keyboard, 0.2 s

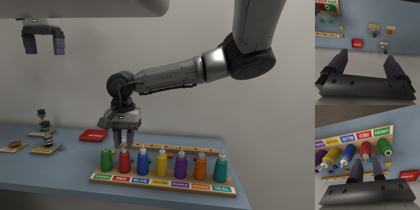R -94 267 533, 0 100 1, -99 0 12, 26. L -365 10 653, 0 100 0, -98 0 20, 94. Base. Camera 378, 1 27 96, 100 -2 0

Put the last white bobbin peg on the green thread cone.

R> a6 r1 w34
